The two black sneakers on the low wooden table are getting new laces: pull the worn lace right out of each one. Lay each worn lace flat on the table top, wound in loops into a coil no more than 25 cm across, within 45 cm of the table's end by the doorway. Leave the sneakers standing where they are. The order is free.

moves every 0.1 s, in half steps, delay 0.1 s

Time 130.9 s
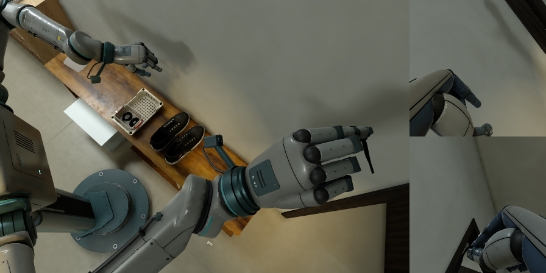C570 R546568274596496526496400499000t517545623i517555621m507535574r492529564l483531557e435620211 L465683375550586504414550493013t515475622i515430623m506464587r491469579l482468570e345663417

hold
hold
hold
hold
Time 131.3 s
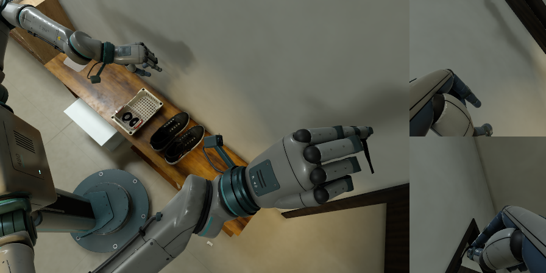C570 R546568274596496526496400499000t517545623i517555621m507535574r492529564l483531557e435620211 L465683375550586504414550493013t515475622i515430623m506464587r491469579l482468570e345663417

hold
hold
hold
hold
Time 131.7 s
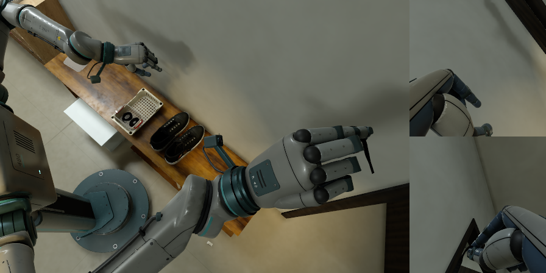C570 R546568274596496526496400499000t517545623i517555621m507535574r492529564l483531557e435620211 L465683375550586504414550493013t515475622i515430623m506464587r491469579l482468570e345663417

hold
hold
hold
hold
